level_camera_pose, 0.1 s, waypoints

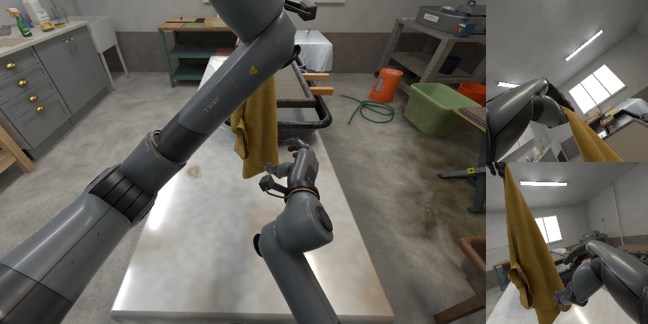R 93 358 419, -39 46 80, 71 -41 58, 57, tips 17 10 124, 27 83 125, 6 84 125, -16 83 121. L 29 47 559, 4 53 85, -2 85 -53, 0, tips 16 -46 123, 24 -56 126, 6 -45 124, -13 -47 121. Base. Head 0 42. Camera 1422, 0 67 74, 100 0 0
R523590355461546580571459558057t500500500i500500500m500500500r500500500 L507512390504553585498585447000t500500500i500500500m500500500r500500500 B500500500 E500500

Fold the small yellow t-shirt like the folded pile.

R521590355462544581577466554057t500499500i500501500r500501500 L509512391502553585499585447000t507465480i498528487m500508495 E500503
